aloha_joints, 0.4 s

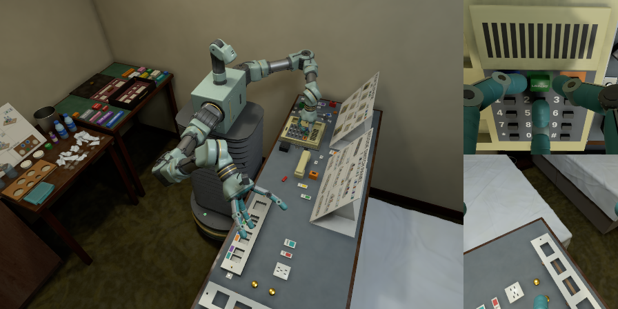R joints 151 82 -111 88 -142 91 -59, 485 -683 437, 76 -43 -49, -64 -63 -44, 142, tips 0 -82 147, 71 41 147, -71 41 147. L joints 96 42 -101 116 -119 98 -16, 442 184 58, 0 0 -100, 51 -86 0, 23, tips 0 21 146, 20 -12 147, -11 -7 142. Torso joints 288. Base. Camera 641 -1115 1182, -33 62 -71, 91 41 -6
[1.673, 0.736, -1.767, 2.021, -2.079, 1.706, -0.283, 0.16, 0.000, 0.021, 0.146, 0.020, -0.012, 0.147, -0.011, -0.007, 0.142, 2.635, 1.437, -1.941, 1.539, -2.486, 1.591, -1.021, 1.00, 0.000, -0.082, 0.147, 0.071, 0.041, 0.147, -0.071, 0.041, 0.147, 0.288, 0.000, 0.000, 0.000]

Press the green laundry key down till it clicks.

[1.680, 0.735, -1.764, 2.020, -2.073, 1.712, -0.286, 0.20, 0.000, 0.021, 0.146, 0.020, -0.011, 0.147, -0.019, -0.011, 0.146, 2.635, 1.438, -1.941, 1.539, -2.485, 1.591, -1.022, 1.00, 0.000, -0.082, 0.147, 0.071, 0.041, 0.147, -0.071, 0.041, 0.147, 0.288, 0.000, 0.000, 0.000]
